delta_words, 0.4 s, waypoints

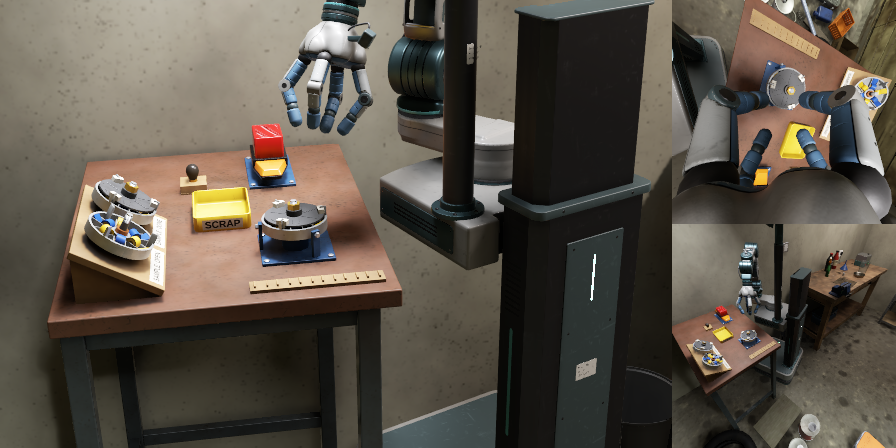R -41 510 1600, -21 91 -35, -95 -11 28, 60, tips 0 -39 157, 39 0 158, 0 39 157, -39 0 157. Base. Camera 714, -1 40 92, 100 3 0

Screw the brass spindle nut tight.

done
